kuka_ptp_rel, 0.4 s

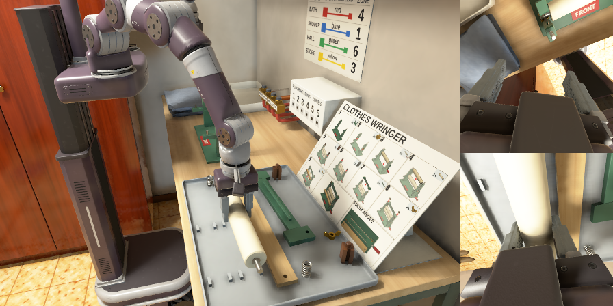R joints 56 66 21 59 0 35 -147, 336 -590 95, 0 1 -100, 100 2 0, 48. L joints 2 8 10 129 0 33 -36, 346 199 350, 1 0 -100, -56 -83 -1, 94. Torso joints 880. Base. Camera 201 -1188 592, 18 86 -47, 98 -22 -3

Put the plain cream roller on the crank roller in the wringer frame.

R: PTP_REL {A1 -0.04, A2 -0.56, A3 0.21, A4 0.52, A5 -0.01, A6 -0.21, A7 0.05}
R: GRIP(37.1)
L: PTP_REL {A1 0.17, A2 -0.04, A3 0.02, A4 0.07, A5 0.07, A6 -0.06, A7 -0.22}
